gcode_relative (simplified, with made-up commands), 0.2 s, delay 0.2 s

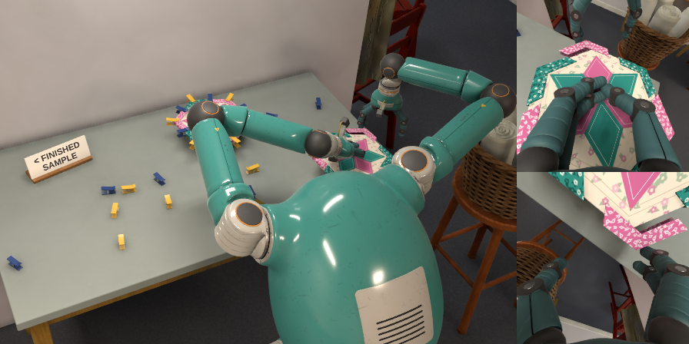R 435 -400 871, 5 -7 -100, 73 68 -1, 102, tips 0 -62 145, 12 60 146, -12 53 146. L 365 -258 887, 30 -77 -57, -90 -43 11, 0, tips 0 6 145, 12 -3 146, -12 -1 145. Base. Camera -871 737 2182, 65 -36 -67, -45 -89 5

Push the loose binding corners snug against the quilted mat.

T1 G91 G1 X-7.6 Y2.7 Z0.2
